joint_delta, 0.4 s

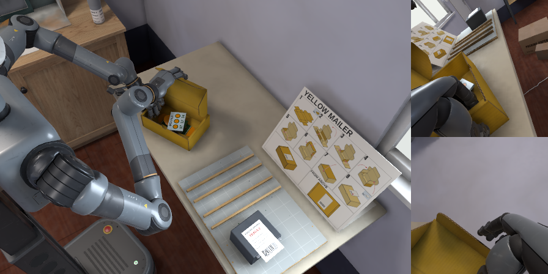R joints 22 28 -46 125 -13 -72 52, 546 -16 1108, 48 11 -87, 85 19 49, 96, tips 17 -11 122, 29 103 125, 6 106 125, -18 106 121. L joints 59 61 -84 106 91 -31 -31, 508 98 890, 2 -1 -100, -20 98 -1, 3, tips 17 -34 123, 24 -54 124, 6 -54 123, -13 -54 121. Torso joints 756. Base. Camera 21 -731 2019, 41 42 -81, 71 -70 0

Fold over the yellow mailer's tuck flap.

R649440578392723358420464t500525502i498484500m500480500r502481500 L493487496484504502490497t504468485i498518492m500506497r500505498 T499 B500500500
